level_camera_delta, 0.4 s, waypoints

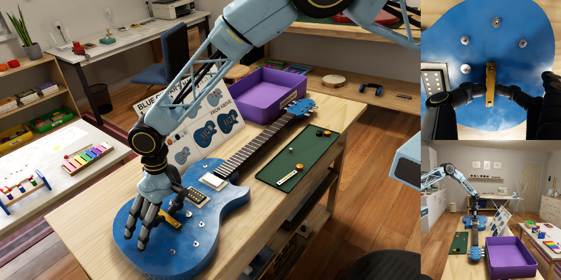R -201 635 542, -5 100 -7, -68 -8 -73, 15, tips 0 -20 158, 30 109 168, 0 18 160, -30 111 168. Camera 698, -7 57 82, 99 12 0

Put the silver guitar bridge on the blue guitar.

R527463512500493500501t500500500i500514489m500500500r500514489
